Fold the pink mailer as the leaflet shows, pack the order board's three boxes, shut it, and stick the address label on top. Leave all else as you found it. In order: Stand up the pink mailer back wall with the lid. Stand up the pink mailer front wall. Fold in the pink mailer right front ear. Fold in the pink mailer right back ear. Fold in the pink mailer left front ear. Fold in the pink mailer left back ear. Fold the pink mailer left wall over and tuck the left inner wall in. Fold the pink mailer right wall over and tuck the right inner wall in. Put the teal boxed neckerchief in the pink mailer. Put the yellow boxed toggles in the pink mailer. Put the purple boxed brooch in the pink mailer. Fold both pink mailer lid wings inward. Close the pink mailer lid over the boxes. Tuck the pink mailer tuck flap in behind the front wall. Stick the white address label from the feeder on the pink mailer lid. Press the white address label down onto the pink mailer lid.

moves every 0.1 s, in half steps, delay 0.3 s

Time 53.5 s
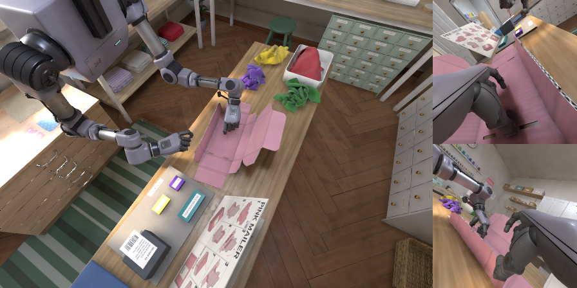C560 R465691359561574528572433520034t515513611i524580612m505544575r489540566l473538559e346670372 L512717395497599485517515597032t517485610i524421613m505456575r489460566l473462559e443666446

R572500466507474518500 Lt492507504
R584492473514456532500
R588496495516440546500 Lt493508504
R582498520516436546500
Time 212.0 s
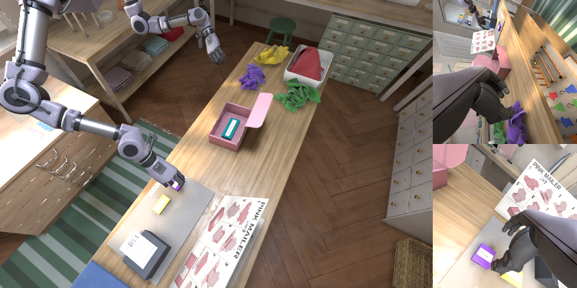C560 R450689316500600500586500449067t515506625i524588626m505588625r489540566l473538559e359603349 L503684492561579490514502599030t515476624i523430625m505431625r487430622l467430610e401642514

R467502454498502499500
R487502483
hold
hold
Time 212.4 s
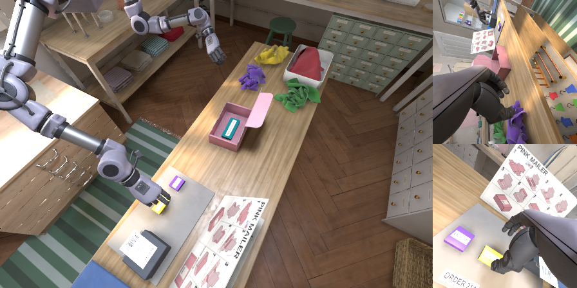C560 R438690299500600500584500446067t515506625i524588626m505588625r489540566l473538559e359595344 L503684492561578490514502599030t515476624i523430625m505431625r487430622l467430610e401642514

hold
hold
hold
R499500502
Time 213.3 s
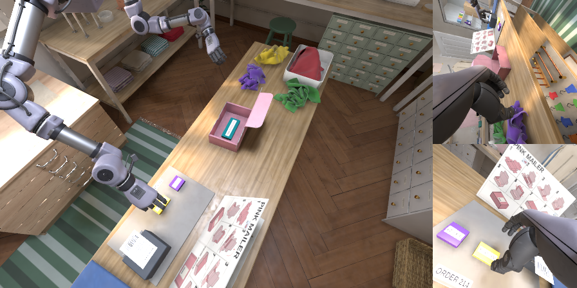C560 R436690297501600500584499446067t515506625i524588626m505588625r489540566l473538559e358595344 L503684492561578490514502599030t515476624i523430625m505431625r487430622l467430610e401642514

R502592507502498501500
R503576502
R502554497
R500540500
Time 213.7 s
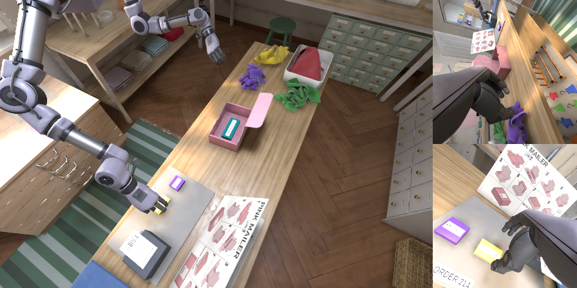C560 R436699297501600500584499446067t515506625i524588626m505588625r489540566l473538559e360606350 L503684492561578490514502599030t515476624i523430625m505431625r487430622l467430610e401642514

R500522500
hold
hold
hold
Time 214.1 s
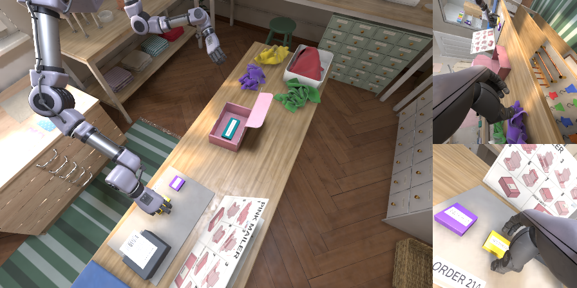C560 R436712297500600500584500446067t515506625i524588626m505588625r489540566l473538559e368617357 L503684492561578490514502599030t515476624i523430625m505431625r487430622l467430610e401642514

Rt500499500m500499500
Rt500502500i500497500m500496500
Rt500506500i499493500m500492500
Rt500509500i499490500m500490500
Rt500509500i499490500m500489500
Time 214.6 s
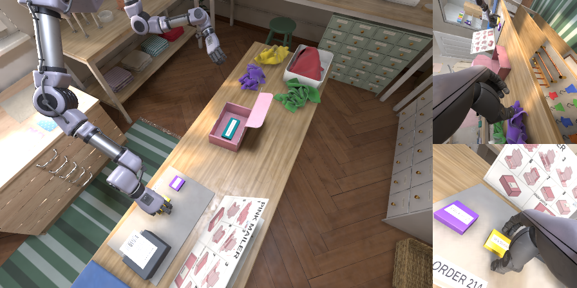C560 R437713297500600500584500446067t515505625i524588626m505588625r489540566l473538559e369618358 L503684492561578490514502599030t515476624i523430625m505431625r487430622l467430610e401642514

Rt500509500i499490500m500489500
Rt500510500i499495500m500495500
Rt500509500i499494500m500496500
Rt500503499i500497499m500498499
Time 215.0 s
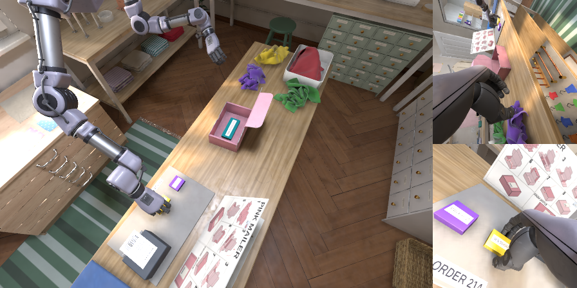C560 R436712297500600500584500446045t515515625i523575626m505574625r489540566l473538559e369618357 L503684492561578490514502599030t515476624i523430625m505431625r487430622l467430610e401642514

R500502500t500508498i500495499m500495498r500500497l500500498
Rt501513497i500493498m500493497
Ri500494499r500500497l500500497
Rt501515498i499492499m500492499r500500497
Rl500500498
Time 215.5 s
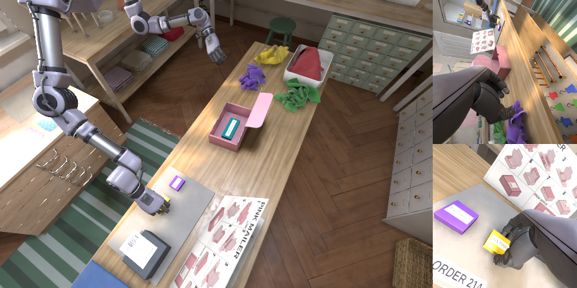C560 R436713297500600500584500446039t515518625i523571625m505571625r489540564l473538558e369618357 L503684492561578490514502599030t515476624i523430625m505431625r487430622l467430610e401642514

Rt501515497r500500497l500500498
Rm500493498r500500497l500500498
hold
Rr500501497l500501498
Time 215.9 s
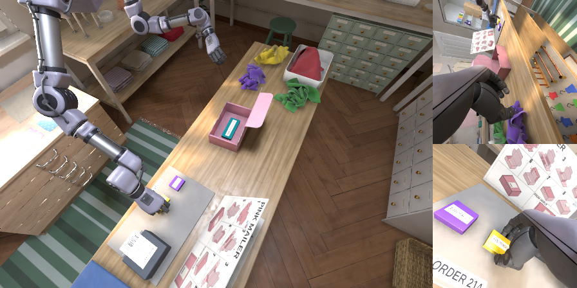C560 R436713297500600500584500446037t515518625i523570625m505570625r489540561l473538556e369618357 L503684492561578490514502599030t515476624i523430625m505431625r487430622l467430610e401642514

hold
hold
R500472500r500501499l500501498
R500440503
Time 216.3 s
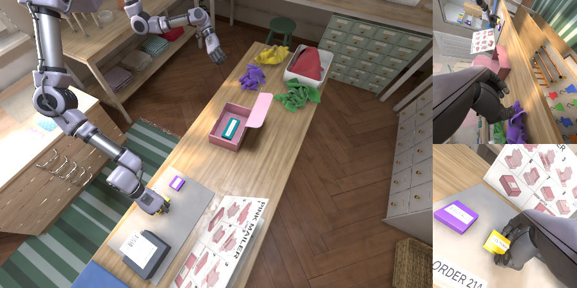C560 R436713297500600500584500446037t515518624i523570626m505570625r488540558l473538554e369618358 L503684492561578490514502599030t515476624i523430625m505431625r487430622l467430610e401642514

R508418513
R518412536
R532428561
R545450575
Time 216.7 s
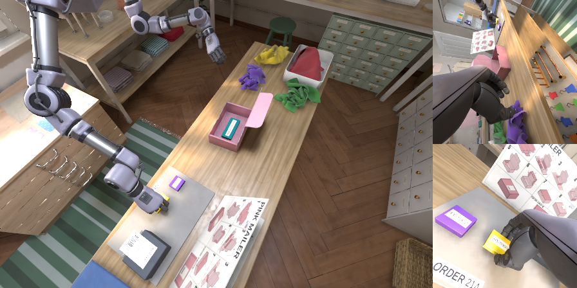C560 R436707297500600500584500446037t515518624i523570626m505570625r488542556l472539551e364614354 L503684492561578490514502599030t515476624i523430625m505431625r487430622l467430610e401642514

R553472581501498498500
R556486576501496498500
R556494576501496498500
R558496577500496500500
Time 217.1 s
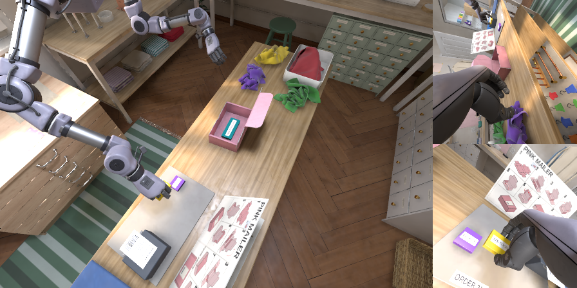C560 R443691308500600499584500446037t515518624i523570626m505570625r488542556l472539551e357600347 L503684492561579490514502599030t515476624i523430625m505431625r487430622l467430610e401642514

R556496576502494501500
R556496576502494501500
R558494577500494500500
R558496577
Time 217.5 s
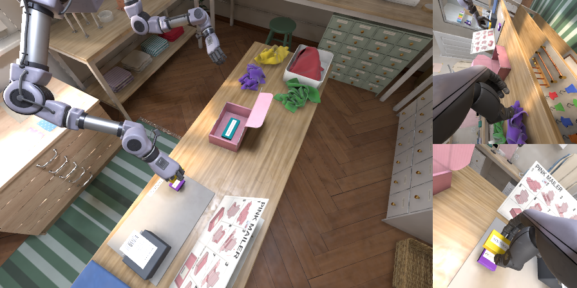C560 R455689325500600499586499449037t515518624i523570626m505570625r488542556l472539551e359610353 L503684492561578490514502599030t515476624i523430625m505431625r487430622l467430610e401642514

R556496576501496498500
R556494576501494498500
R556494576500494500500
R555496575500494500500
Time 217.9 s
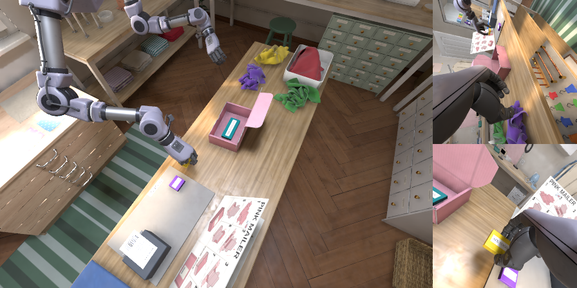C560 R467688341500600500588500452037t515518624i523570626m505570625r488542556l472539551e366625366 L503684492561578490514501599030t515476624i523430625m505431625r487430622l467430610e401642514

R556496576
R551496569500496500500
R533496544
hold
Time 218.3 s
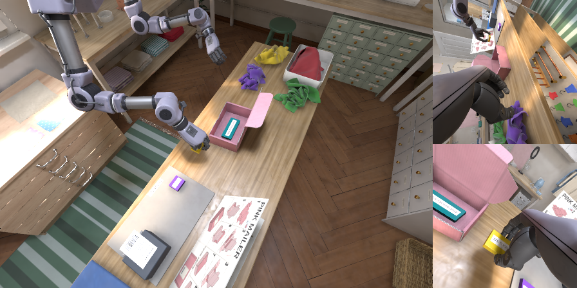C560 R479687358500600500590500456037t515518624i523570626m505570625r488542556l472539551e376637382 L503684492561578490514501599030t515476624i523430625m505431625r487430622l467430610e401642514

hold
hold
hold
hold
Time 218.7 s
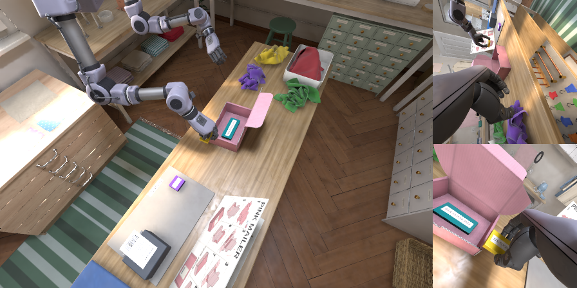C560 R487686368500600500590500457037t515518624i523570626m505570625r488542556l472539551e384641393 L504684492561578490514502599030t515476624i523430625m505431625r487430622l467430610e401642514

hold
hold
hold
R526502529
R554502559
